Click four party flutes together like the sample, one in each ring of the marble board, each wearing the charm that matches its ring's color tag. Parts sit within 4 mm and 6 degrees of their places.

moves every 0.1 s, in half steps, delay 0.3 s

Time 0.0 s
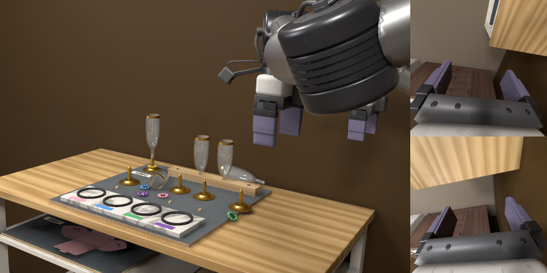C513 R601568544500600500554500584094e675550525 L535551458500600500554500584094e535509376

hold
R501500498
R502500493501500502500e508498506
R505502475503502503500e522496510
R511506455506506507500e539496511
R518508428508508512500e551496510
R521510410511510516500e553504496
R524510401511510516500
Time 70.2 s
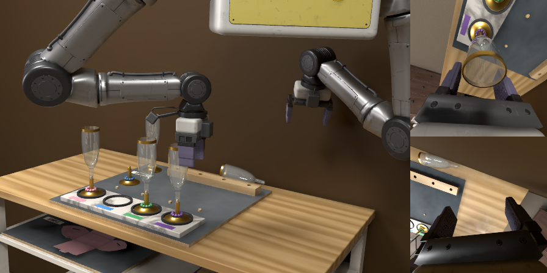C513 R576570593497596529600505494094e620560519 L498586535500600500531500595062e417534514

L530524579514502498500e529514541
L517532597516504497500
L511534605516504497500
L511534607516504497500
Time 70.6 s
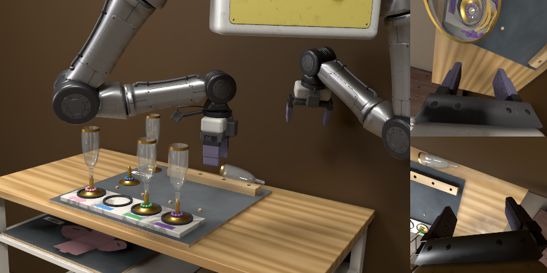C513 R576570593497596529600505494094e620560519 L511586540501600505532495595062e431545519

L511536607516504497500e518496545
L511534607518506497500e518494547
L510534608518506497500e522496544
L511534607518504497500e527500540
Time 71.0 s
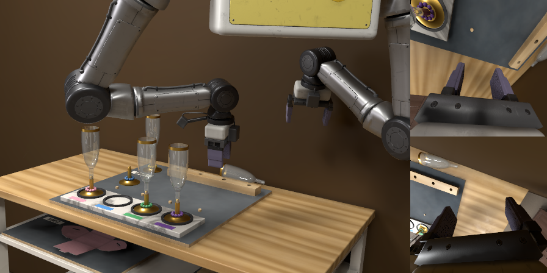C513 R576570593497596529600505494094e620560519 L514593562502599516534484593052e435546527

L511536605518504497500e529500539
L513534607518504497500e533500540
L511534605516504497500e535500540
L511534605516504497500e539498540
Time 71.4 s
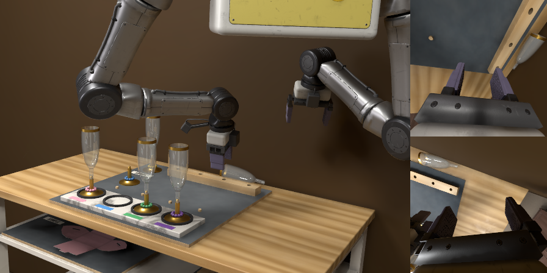C513 R576570593497596529600505494094e620560519 L516600584505596527537473589052e439545537

L511534605518504497500e543498539
L513534605518504497500e548498540
L513534605518504497500e552498541
L510530597516504497500e554494540
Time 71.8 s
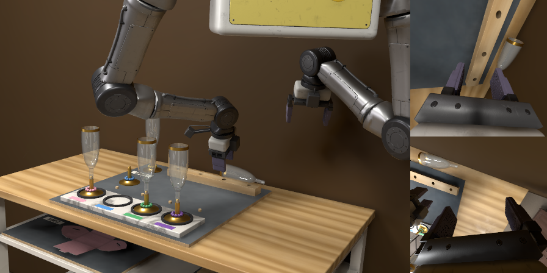C513 R576570593497596529600505494094e620560519 L519608606507592538539462584052e447545545

L508526583514504498500e550494535
L507520558510502499500
L503512532
L502506512502500499500
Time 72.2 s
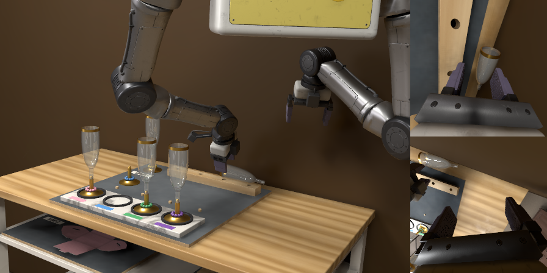C513 R576570593497596529600505494094e620560519 L521614627510587548541452578052e457544554

hold
hold
L500500500
hold
